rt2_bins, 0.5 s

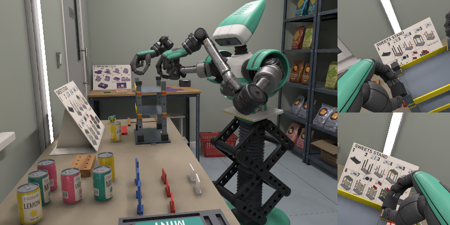R 552 -168 1132, 35 29 -89, 92 -28 27, 22, tips 16 28 124, 24 65 125, 7 65 125, -10 43 56, -22 42 50. L 507 74 1132, 16 -30 -94, -95 22 -23, 22, tips 15 -28 124, 23 -65 125, 7 -65 125, -10 -43 56, -22 -41 51. Base. Camera 1006 1285 1229, -38 -90 -20, -92 39 -2

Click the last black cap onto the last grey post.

0 132 123 123 138 131 126 238 128 128 128 128 128 128 128 128 128 128 128 128 128 128 128 129 124 123 138 124 131 236 128 128 128 128 128 128 128 128 128 128 128 128 128 128 128 128 128 128
